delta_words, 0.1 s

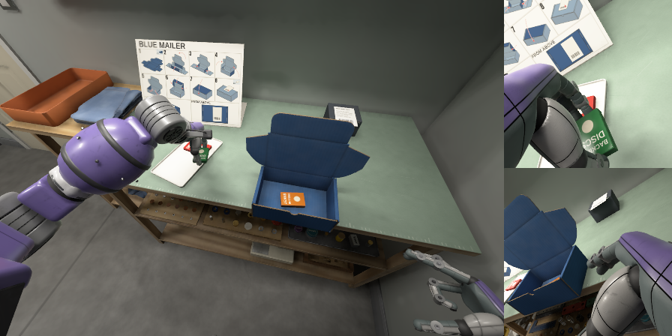R 304 417 62, -88 35 33, 36 0 93, 96, tips 15 -12 123, 24 106 124, 6 107 125, -10 40 66. L -154 419 410, 0 100 0, -2 0 -100, 49, tips 15 -14 124, 21 -78 125, 4 -79 125, -13 -72 122. Base. Head 13 50. Camera 518, 0 77 64, 100 0 0

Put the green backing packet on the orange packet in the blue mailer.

R right 0t500500500i500500500m500499500r500500501 L right 9 up 3 near 10 cw 10 close 15t501478496i500515497m500508498r500500500 B500500500 E499500
